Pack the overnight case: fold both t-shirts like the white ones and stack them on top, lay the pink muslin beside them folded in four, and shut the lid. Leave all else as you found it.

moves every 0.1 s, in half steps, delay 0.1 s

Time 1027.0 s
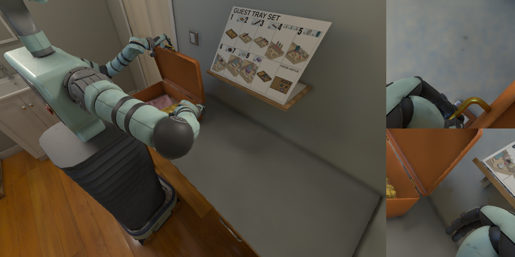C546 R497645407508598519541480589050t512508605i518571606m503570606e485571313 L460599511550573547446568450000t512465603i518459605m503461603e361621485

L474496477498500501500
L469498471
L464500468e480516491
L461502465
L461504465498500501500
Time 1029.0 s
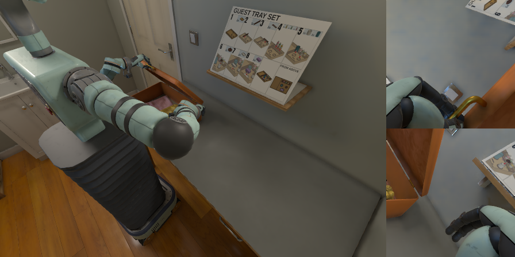C546 R497645407508598519541480589050t512508605i518571606m503570606e485571313 L431613484548576544444565448000t513464604i518459605m503462603e338638468

L496494498
hold
L492500496
L489506493
L484510490i498517491
L480514485498500501500
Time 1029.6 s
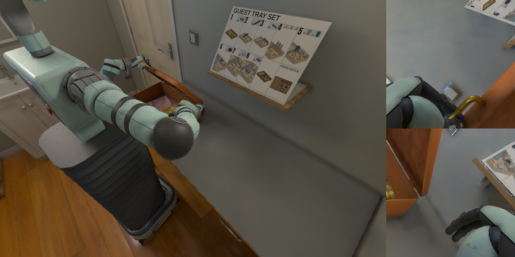C546 R497645407508598519541479589050t512508605i518571606m503570606e485571313 L430615483548576544444565448000t513464603i518459605m503462603e336639468

L476520480e471506493
L472524479500500503500
L471528477
L471530477498500501500
L470532476t504477488i498518491
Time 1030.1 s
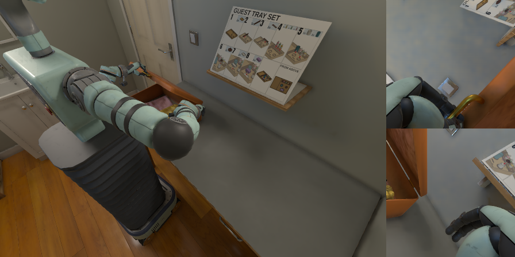C546 R497645407508598519541479589050t512508605i518571606m503570606e485571313 L424621478547577544444564448000t512464603i518459605m503462603e329640465

L471534477498502501500
L472534479
L474536480498500501500i498519490m501504498e463498489
L474538480e464496491
L476538480498500501500
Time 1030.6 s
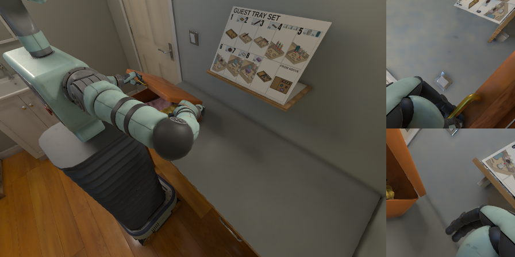C546 R497645407508598519541479589050t512508605i518571606m503570606e485571313 L417633471546578543443563447000t512463603i518459605m504462603e316640460

L478538482
L477540485498500501500
L480540485498500504500
L481542487e475494495
L481542487e476492499
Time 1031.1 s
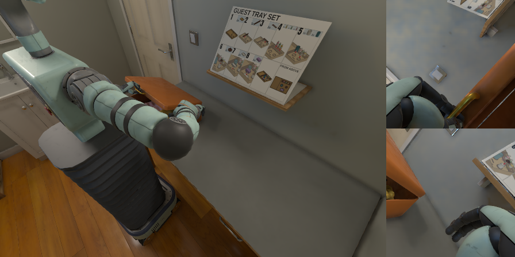C546 R497645407508598519541479589050t512508605i518571606m503570606e485571313 L412645466545579542442561446000t512463603i517459605m504462603e308639456

L483542488e478494495
L485542491498500501500
L487540493
L489536493498502501500
L491534495
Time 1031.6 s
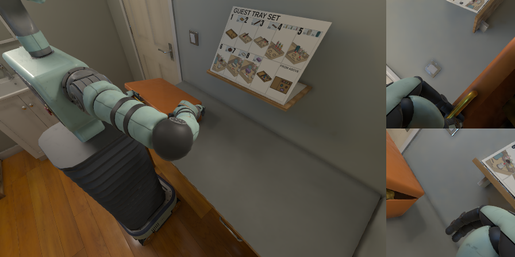C546 R497645407508598519541479589050t512508605i518571606m503570606e485572313 L409656463544579542442561446000t512463603i517459605m504462603e304638454

L493528498498500501500t504477488
L494522499
L494520499498500501500i498518491
L496516501
L497508503
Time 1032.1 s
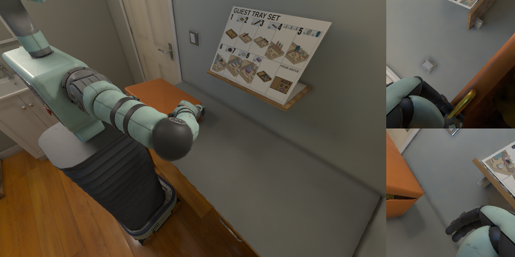C546 R497645407508598519541479589050t512508605i518571606m503570606e485572313 L407663462544580541441560446000t512463603i518459605m504462603e302638453

hold
hold
hold
L500502503e503500507
L500506503
L501508504499500498500
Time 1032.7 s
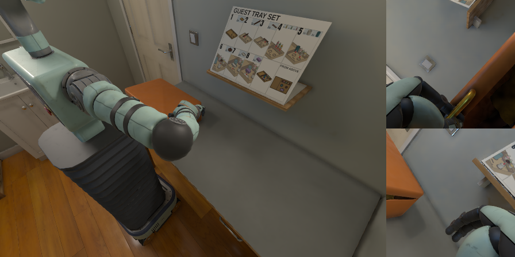C546 R497645407508598519541479589050t512508605i518571606m503570606e485571313 L407665462544580541441560446000t512463603i518459605m504462603e303638453

L501508504
L498506504
L500506503
L500508503
L497508503498500501500
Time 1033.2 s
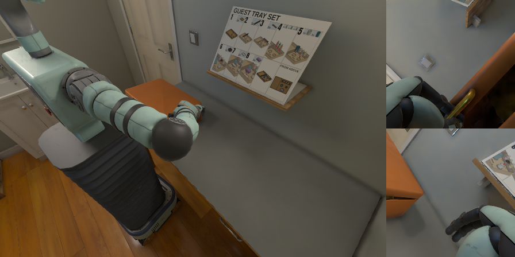C546 R497645407508598519541479589050t512508605i518571606m503570606e485571313 L407668461544580541442560445000t512463603i518459605m504462603e302638453

L497506503
L498506501
L498506501
L497506503t504476488
L497506503
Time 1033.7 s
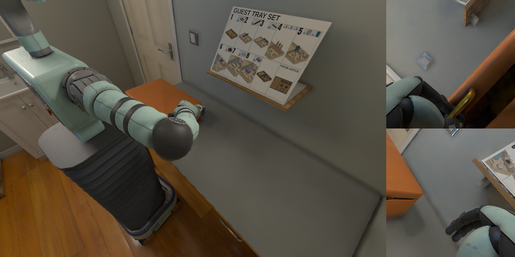C546 R497645407508598519541479589050t512508605i518571606m503570606e485571313 L406670461544580540441559445000t512463603i518459605m504462603e302638452

L498506501
L498506501
L497508503
L500508503
L500506503
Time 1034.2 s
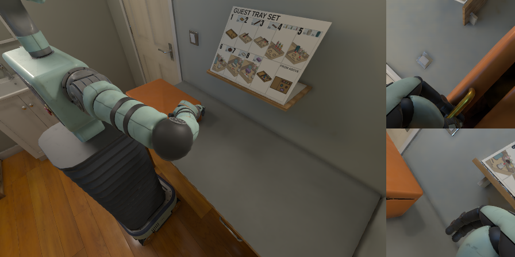C546 R497645407508598519541479589050t512508605i518571606m503570606e485571313 L406672461544580540441559445000t512463603i518459605m504462603e302638452

L500506503t504476487
L500508503
L500508503498500501500
L500506503
L500506503
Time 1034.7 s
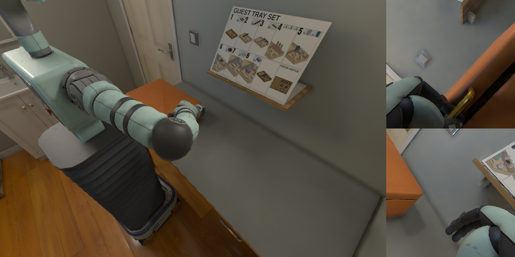C546 R497645407508598519541479589050t512508605i518571606m503570606e485571313 L406675461543581540441559445000t512463603i518459605m504462603e303639451

L500508503
L500508503e506500508
L500506503
L500504503i498517491
L500502503
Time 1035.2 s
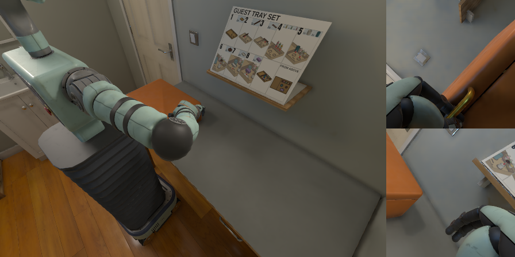C546 R497645407508598519541479589050t512508605i518571606m503570606e485571313 L406678460543581540441559445000t512463603i518459605m504462603e303639452

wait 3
L501498504
L501500504
hold
L501502504
hold
L500502503
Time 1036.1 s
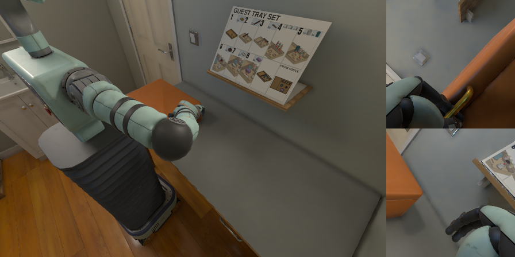C546 R497645407508598519541479589050t512508605i518571606m503570606e485572313 L406678460543581540441559445000t512463603i518459605m504462603e304639452

L500504503
L501506504
L498494501
hold
L500496503m500505497
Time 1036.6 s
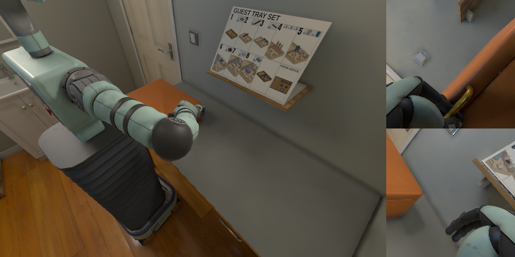C546 R497645407508598519541479589050t512508605i518571606m503570606e485572313 L406678461543581540441559445000t512463603i518459605m504462603e303639451

Lt505476487
hold
hold
L500498503m498504498
L500504503501500502500t503481491i499513494m499503498
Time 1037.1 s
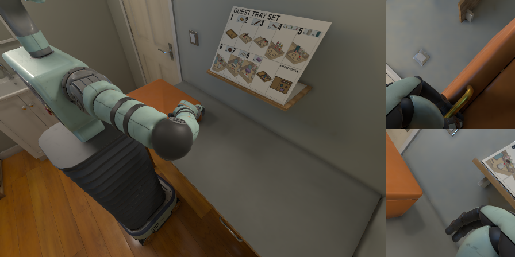C546 R497645407508598519541479589050t512508605i518571606m503570606e485571313 L406678461543581540441559445000t513463603i518459605m506462603e303639451

Lt501493497i500504498m500501499
L498502501t501500500i501500500m502500500
L497502500t500501500i501500500m501499500
L496500498t500501500i500500499m501498500
L496500498t499507500i500493499m501491501
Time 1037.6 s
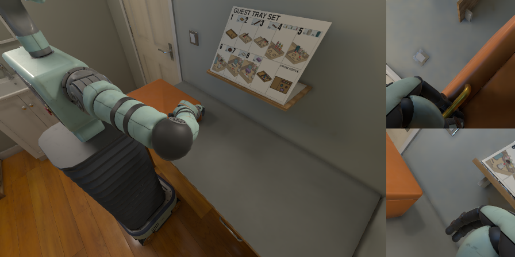C546 R497645407508598519541479589050t512508605i518571606m503570606e485572313 L406679460543581540441559445000t514464604i518456606m506461603e304639451

L496500498t499504501i500496500m499493502
L495500497t499510501i500492500m499489502
Lt499505500i500497500m499490502
L496500501t499509500i500493500m497484502
Lt500510500i500490500m497481502
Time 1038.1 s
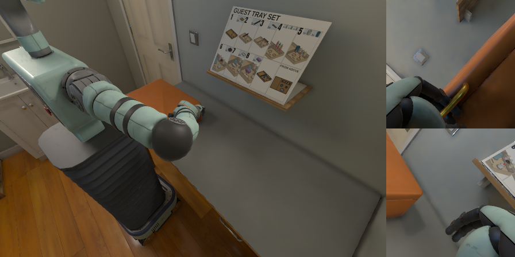C546 R497645407508598519541479589050t512508605i518571606m503570606e485572313 L404680459543581540441559445011t513474604i518448605m505452603e303639450

L497498503m497479501
L498498501m497481501
L500498503t500502500m498485501
Li499500500
hold
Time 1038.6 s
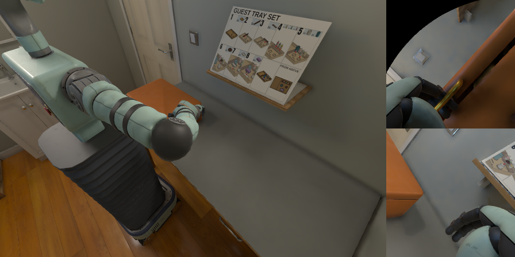C546 R497645406508598519541479589050t512508605i518571606m503570606e485571313 L404680458543581540441559445031t513482604i518438605m502438604e302639450

Li499502500
Li500503500m499489502
Lm500489502
Lm500489502
Li500504499m500490502
Lm501490502
L502500506i500504499m501490502
L501500504497502500500i500504500m501491502
L501500504m501491502
hold
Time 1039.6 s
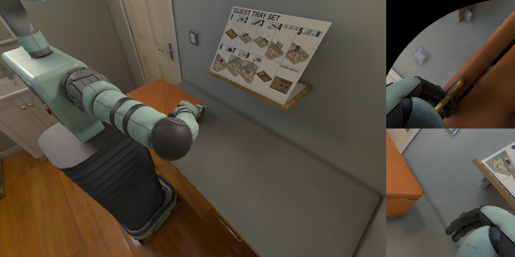C546 R497645407508598519541479589050t512508605i518571606m503570606e485572313 L403680458543581539441558445031t513482604i518439605m503438606e302638450

L503498503
Lm501492502
hold
Lm501492501
R492498512500498500500
R480498526498496501500
R467500539497494500500 Lm501493500
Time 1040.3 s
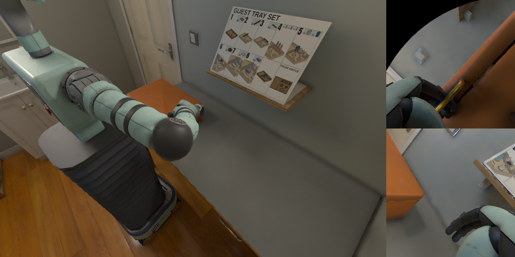C546 R495645409507598519540480589050t512508605i518571606m503570606e486574314 L403681459543581539441558445030t513482604i518439605m503439606e302638450

R455504552497492500500
R450506559496492501500
R448508560496492501500
R447510558497492503500
R449512557497490503500
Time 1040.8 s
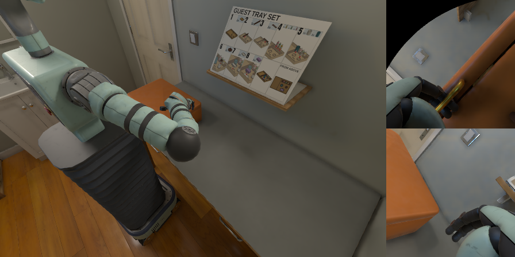C546 R482648424505599516534483593050t512508605i518571606m503570606e489592326 L403681459543581539441558445030t513482604i518440605m504439605e302638450

R450514556497490500500
R450516553497492500500
R450516553496492501500 Li499503499
R450518553496492501500
R449520549494492502500e493540565
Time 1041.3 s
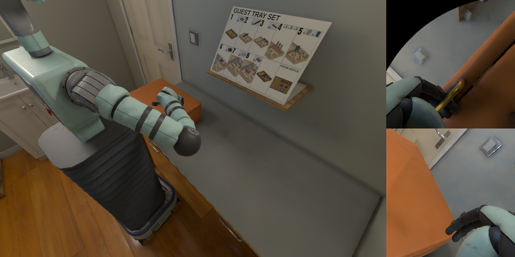C546 R469652437504599513526487595050t512508605i518571606m503570606e489606339 L403681459543581539441558445030t513482604i518440605m504439605e302638450

R448526547493492503500
R450530546491492502500 Li500502500
R448534544491492502500 Li500501500
R455532537493492503500
R467524526494494502500
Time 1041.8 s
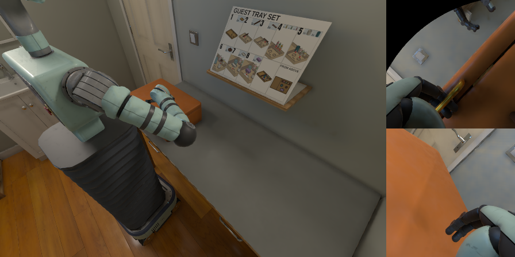C546 R454662451501600505519495598050t512508605i518571606m503570606e484618360 L403681459543581539441558445030t513482604i517440605m504439605e302638450

R481512515
hold
Li500501500
hold
Lm500493501
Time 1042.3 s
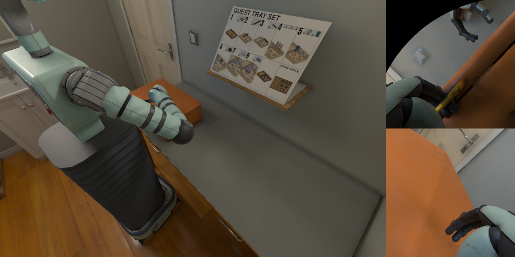C546 R451664452501600504518496598050t512508605i518571606m503570606e482620362 L403681459543581539441558445030t513482604i518440605m504439605e302638450

hold
hold
R504498502
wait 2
Lm499493501
R500500500
R500502500 Li500501501m499493502
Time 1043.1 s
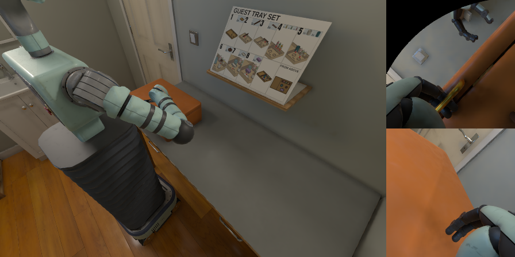C546 R452664453501600504518496598050t512508605i518571606m503570606e483620362 L403681459543581539440558445030t513482604i518440605m503439605e302638450

R500504500
R498506501
R498506501
R500504500 Li500503499
R500504500 Lm500493500
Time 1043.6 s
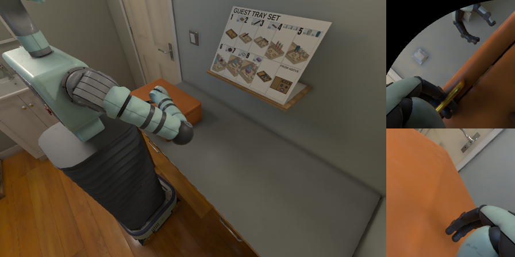C546 R452666453501600504518496598050t512508605i518571606m503570606e482620362 L403681459543581539440558445030t513482604i518438606m503439606e302638450

R500504500
R500504500
R500504500 Lm500493501
R500504500
R500504500
